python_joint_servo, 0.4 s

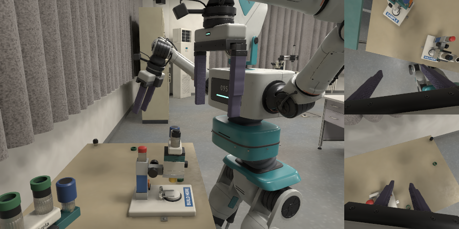R joints 131 28 -106 108 -76 96 122, 445 -164 1072, 28 -29 -92, -75 -66 -2, 50. L joints -17 136 38 89 134 -101 26, 401 330 1178, 0 0 -100, 0 -100 0, 128. Torso joints 322. Base. Camera 694 785 1284, -37 -90 -24, -92 38 0
right.servo_j([2.281, 0.492, -1.855, 1.880, -1.319, 1.673, 2.122])
right.gripper.move(0.050)
left.servo_j([-0.297, 2.375, 0.671, 1.552, 2.346, -1.767, 0.461])
left.gripper.move(0.128)
torso.move(0.322)
base.move(0.000, 0.000, 0.000)

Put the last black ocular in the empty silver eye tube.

right.servo_j([2.315, 0.780, -1.965, 1.903, -1.474, 1.666, 1.825])
left.servo_j([-0.297, 2.377, 0.672, 1.551, 2.346, -1.768, 0.461])
